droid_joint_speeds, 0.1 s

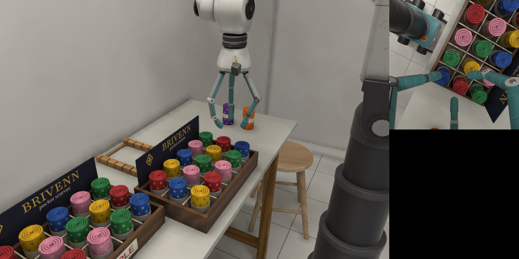R joints 94 31 -114 119 -99 69 -90, 343 -48 167, 0 0 -100, 100 -3 0, 54, tips 0 -33 199, 29 17 200, -29 17 200. Torso joints 492. Base. Camera 28 640 531, 48 -75 -46, -85 -53 -2

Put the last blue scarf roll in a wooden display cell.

[-0.01, -0.02, 0.01, -0.01, 0.00, 0.01, 0.01, 0.69, 0.000, 0.000, 0.000, 0.000, 0.000, 0.000, 0.000, 0.000, 0.000, 0.000, 0.000, 0.000, 0.00]
